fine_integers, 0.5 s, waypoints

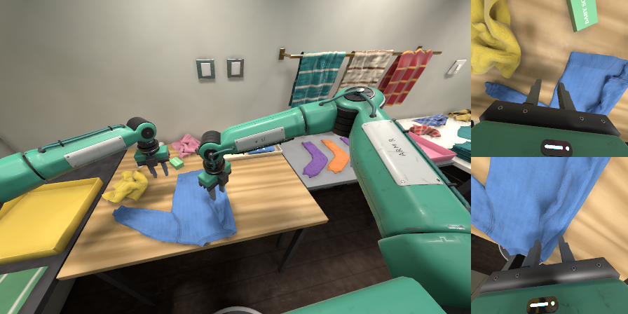R 517 -29 875, -1 0 -100, 64 -77 0, 36. L 665 192 875, 0 -1 -100, 6 -100 1, 34. Base. Head -12 38. Camera 140 -17 1341, 76 -16 -62, -21 -98 0
51671,-2942,87461,29508,10728,-109,3568,66524,19191,87507,31292,977,32,3383,0,0,0,-2076,6700

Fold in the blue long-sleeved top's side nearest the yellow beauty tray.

46243,12517,84800,31176,3929,-38,3568,70113,14028,84909,31353,984,181,3383,1,4,2,-2076,6700
